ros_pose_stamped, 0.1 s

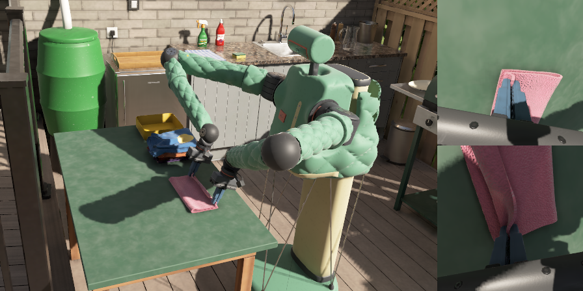R 539 -145 829, 37 1 -93, 93 0 37, 3. L 528 94 828, 37 0 -93, 93 0 37, 2. Base. Camera 1232 1521 1856, -40 -81 -44, -91 41 7
right_pose: {position: {x: 0.5394, y: -0.1452, z: 0.8286}, orientation: {x: 0.694, y: 0.695, z: 0.134, w: 0.131}}
right_gripper: {position: 0.0027}
left_pose: {position: {x: 0.5277, y: 0.0941, z: 0.8279}, orientation: {x: 0.694, y: 0.694, z: 0.134, w: 0.134}}
left_gripper: {position: 0.0024}
base: {forward: 0.0000, left: 0.0000, turn_left: 0.000}

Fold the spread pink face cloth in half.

right_pose: {position: {x: 0.5413, y: -0.1454, z: 0.8322}, orientation: {x: 0.693, y: 0.695, z: 0.136, w: 0.136}}
right_gripper: {position: 0.0000}
left_pose: {position: {x: 0.5297, y: 0.0940, z: 0.8327}, orientation: {x: 0.694, y: 0.694, z: 0.134, w: 0.134}}
left_gripper: {position: 0.0000}
